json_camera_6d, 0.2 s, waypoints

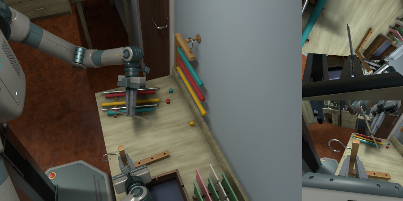R -110 237 1034, -30 -30 90, 93 -31 20, 19. L -91 59 1126, -5 99 15, 77 13 -62, 9. Base. Camera 1029, -6 -67 -74
{"right": {"position": [-0.110, 0.237, 1.034], "rotation": [-0.214, -0.902, -0.375, 0.930, -0.305, 0.204], "gripper": 0.019}, "left": {"position": [-0.091, 0.059, 1.126], "rotation": [0.631, -0.091, 0.771, 0.775, 0.133, -0.618], "gripper": 0.009}, "base": [0.000, 0.000, 0.000]}

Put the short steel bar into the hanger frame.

{"right": {"position": [-0.110, 0.238, 1.035], "rotation": [-0.213, -0.904, -0.371, 0.930, -0.304, 0.206], "gripper": 0.000}, "left": {"position": [-0.085, 0.079, 1.090], "rotation": [0.492, 0.013, 0.870, 0.869, 0.045, -0.492], "gripper": 0.000}, "base": [0.000, 0.000, 0.000]}
